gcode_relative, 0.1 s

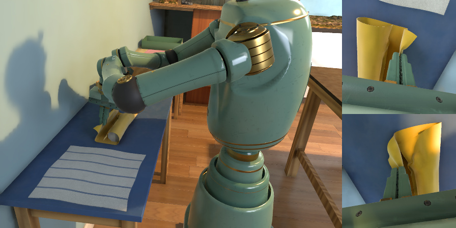R 534 -63 67, 17 -2 -98, -98 1 -17, 1. L 538 74 65, 17 0 -99, 99 -1 17, 2. Base. Camera 212 940 555, 8 -89 -44, -99 -12 6

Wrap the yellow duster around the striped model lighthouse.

T1 G91 G1 X-13.0 Y0.2 Z2.4 A0.0 B-3.4 C0.0 S3.5
T2 G91 G1 X-12.6 Y0.3 Z2.4 A-0.1 B-3.4 C0.0 S3.6
